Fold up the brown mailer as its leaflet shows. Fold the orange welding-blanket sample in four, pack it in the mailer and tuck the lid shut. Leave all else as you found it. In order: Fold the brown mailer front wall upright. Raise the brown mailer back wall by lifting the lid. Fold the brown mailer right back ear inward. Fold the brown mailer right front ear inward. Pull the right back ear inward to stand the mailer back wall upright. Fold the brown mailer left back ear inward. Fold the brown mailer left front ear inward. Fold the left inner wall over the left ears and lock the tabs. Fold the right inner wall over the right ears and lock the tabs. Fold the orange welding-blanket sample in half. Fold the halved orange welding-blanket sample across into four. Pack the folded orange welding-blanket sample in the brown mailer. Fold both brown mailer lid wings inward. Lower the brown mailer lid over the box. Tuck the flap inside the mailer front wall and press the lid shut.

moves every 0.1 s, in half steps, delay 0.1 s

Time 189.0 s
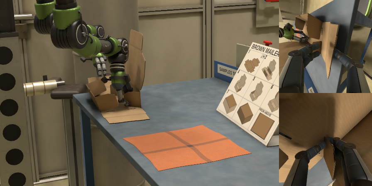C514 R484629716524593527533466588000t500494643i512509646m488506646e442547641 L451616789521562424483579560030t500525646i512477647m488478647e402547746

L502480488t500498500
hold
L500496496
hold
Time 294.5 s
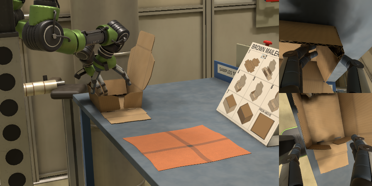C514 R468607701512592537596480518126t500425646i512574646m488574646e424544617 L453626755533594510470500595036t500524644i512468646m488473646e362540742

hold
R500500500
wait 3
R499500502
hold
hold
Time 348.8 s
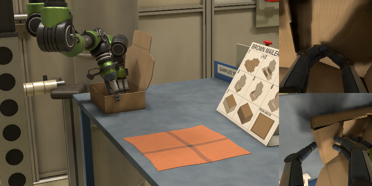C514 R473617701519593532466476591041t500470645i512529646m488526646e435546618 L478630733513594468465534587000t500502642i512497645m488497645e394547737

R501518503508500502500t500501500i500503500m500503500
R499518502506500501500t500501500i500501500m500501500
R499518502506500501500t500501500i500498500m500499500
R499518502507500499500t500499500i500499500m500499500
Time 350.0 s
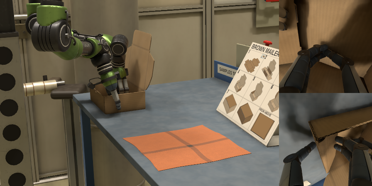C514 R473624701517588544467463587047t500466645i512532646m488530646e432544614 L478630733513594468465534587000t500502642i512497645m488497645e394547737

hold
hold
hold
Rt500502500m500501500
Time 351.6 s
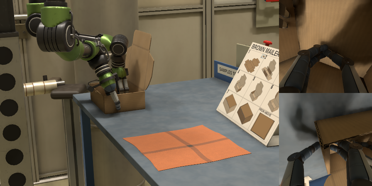C514 R473626700524591533466476591022t500479643i512519645m488517645e435546617 L478630733513594468465534587000t500502642i512498645m488497645e394547737

R499504502492500498500t500504500i500499500m500498500
R500506500492500498500t500506498i500496499m500496499
Rt500507498
R501508498495500497500t500509498i500494499m500493499
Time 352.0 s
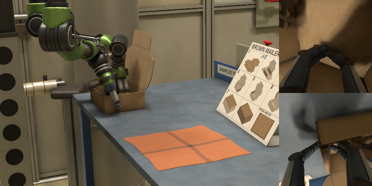C514 R473626700526592528466481592022t500479644i512519645m488518645e436546620 L478630733513594468465534587000t500502642i512497645m488497645e395547737

Rt500508498i500493499
hold
Rt500506499i500494499m500494499
Rt500505499i500496499m500496499
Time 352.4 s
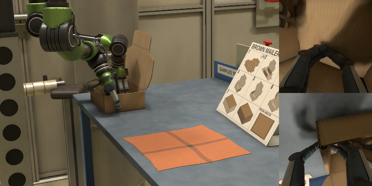C514 R473627699527592527465483592022t500480644i512519645m488518645e436546620 L478630733513594468465534587000t500502642i512497645m488497645e395547737

Rt500503499
R501506498t500506498i500495499m500495499
R501504498t500511496i500490497m500490497
R502502496t500514495i500488497m500488496
R502500496t500514495
R501500494t500515495i500487497m500487496
Rt500514495i500487496
hold
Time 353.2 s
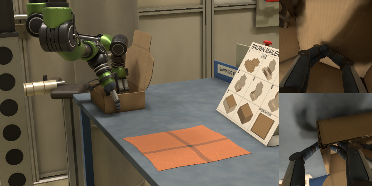C514 R474626699527593527465483592020t500481644i512519646m488517645e436546620 L478630733513594468465534587000t500502642i512497645m488497645e394547737

R503502495
hold
R502500492
hold
hold
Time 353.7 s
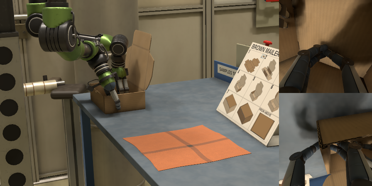C514 R474626699527593527465483592019t500482644i512519646m488517646e436546620 L478630733513594468465535587000t500502642i512497645m488497645e394547737

hold
R502502492
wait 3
Rm500486495 Lt500491496m500511496
Lt500497499i500503499m500506498
Lt500503502i500498501m500501501
Lt500499500i500501500m500504499
Lt500493497i500507497m500509497
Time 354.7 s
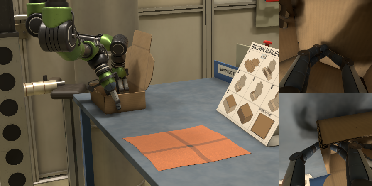C514 R474626699527592527465483592019t500482644i512519646m488517646e436546619 L478630733513594468465535587000t500502643i512495646m488496646e394547737

Lt500490495i500511495m500512495
Rt500517493i500483494m500482493
R499500493502500501500t500519492i500481493m500481492
R500500491505500503500m500480492
R500500491509502505500
R500500491509502505500
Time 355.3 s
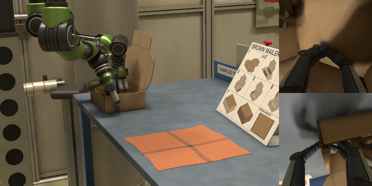C514 R474626699526592529465481592018t500483644i512519646m488517646e435546618 L478630733513594468465535587000t500501643i512496645m488497646e394547737

R500500491510502503500
R499500493510500503500
R499500493510500503500 Lt500495497i500507497m500509497
R501500494509500505500 Lt500501500i500501499m500503499
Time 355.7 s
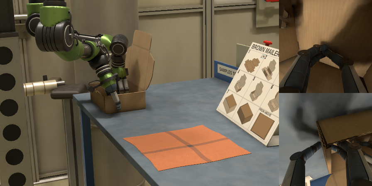C514 R474626698524591535466474591018t500483643i512518646m488518646e434545616 L478630733513594468465535587000t500501643i512496645m488497646e394547737

R501500494511500506500 Lt500504501i500499500m500501500
R499500493511502504500t500517492i500481492m500478490 Lt500502501m500502500
R499500493510502503500 Lt500497499i500505498m500506498
Lt500491496i500510496m500511496
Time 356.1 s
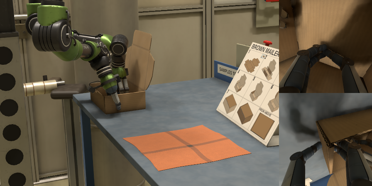C514 R474626698521589540467468589017t500484643i512518646m488518646e432544613 L478630733513594468465535587000t500502642i512495646m488496645e394547737

R500498496504500502500 Lt500490495i500511495m500512495
Rt500515494i500484493
hold
Li500509496
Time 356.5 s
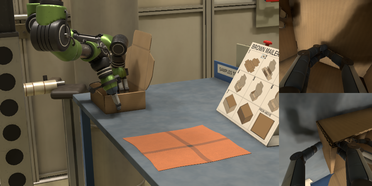C514 R474627698521588543467465588013t500485642i512515645m488516645e431544612 L478630733513594468465535587000t500501642i512497645m488497645e394547737

hold
hold
hold
hold
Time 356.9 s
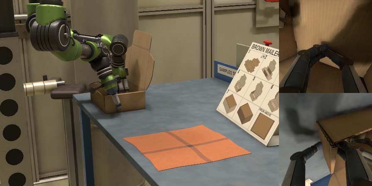C514 R474627698521588543467465588012t500485642i512514645m488515645e431544612 L478630733513594468465535587000t500501642i512497645m488497645e394547737

Lt500497499i500504498m500507498
Rt500517494i500484494m500479491 Lt500504501i500499500m500501500
Lt500504502i500499501
Lt500502501m500502500
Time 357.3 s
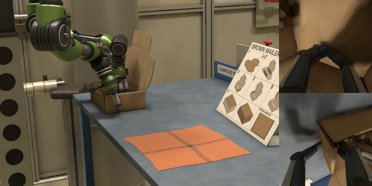C514 R474627698521588543467465588012t500486643i512514645m488515645e431544612 L478630733513594468465535587000t500502643i512496645m488497645e394547737

Lt500496498i500505498m500507498
Lt500491495i500510495m500511495
Lt500490495m500512495
hold
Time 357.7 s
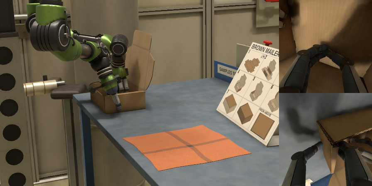C514 R474626697521588543467465588009t500486643i512511645m488513645e431544612 L478630733513594468465534587000t500502642i512496646m488497645e394547737

Rt500518492i500486494m500479491
R498500499502500501500
R498498499504500502500
R499498497505500503500
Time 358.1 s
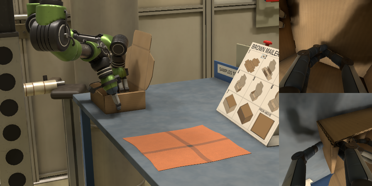C514 R475627697521588543467465588007t500487643i512510644m488512645e431544612 L478630733513594468465535587000t500500642i512497645m488497645e394547737

R499498497505500503500 Lt500493496i500508496m500510496
R499498497506502501500t500518492i500487494m500479490 Lt500499500i500503499m500505499
R499498497506502501500 Lt500505502i500499501m500501501
R499498497506500501500 Li500498501m500500501
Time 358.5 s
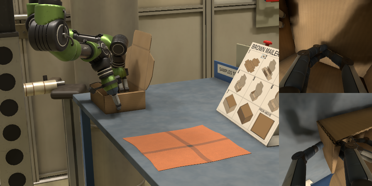C514 R475627697519587545467462587005t500488643i512509644m488511645e430544611 L478630733513594468465535587000t500501642i512496645m488497645e394547737

R499498497505500503500 Lt500502501i500500501m500502500
Lt500496498i500505498m500507498
Lt500490495i500510495m500511495
hold
